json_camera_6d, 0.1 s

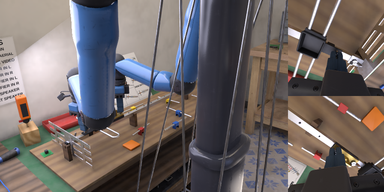R -109 60 1261, 4 92 38, 9 38 -92, 4. L -250 131 1139, 4 92 38, -47 36 -81, 4. Base. Camera 666, -4 -92 -38
{"right": {"position": [-0.109, 0.060, 1.261], "rotation": [0.996, -0.070, 0.064, 0.086, 0.378, -0.922], "gripper": 0.004}, "left": {"position": [-0.250, 0.131, 1.139], "rotation": [0.882, 0.145, -0.448, -0.469, 0.359, -0.807], "gripper": 0.004}, "base": [0.000, 0.000, 0.000]}

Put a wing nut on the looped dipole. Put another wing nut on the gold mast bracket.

{"right": {"position": [-0.107, 0.060, 1.257], "rotation": [0.926, 0.110, -0.361, -0.375, 0.370, -0.850], "gripper": 0.007}, "left": {"position": [-0.250, 0.132, 1.138], "rotation": [0.580, 0.289, -0.761, -0.813, 0.257, -0.522], "gripper": 0.007}, "base": [0.000, 0.000, 0.000]}
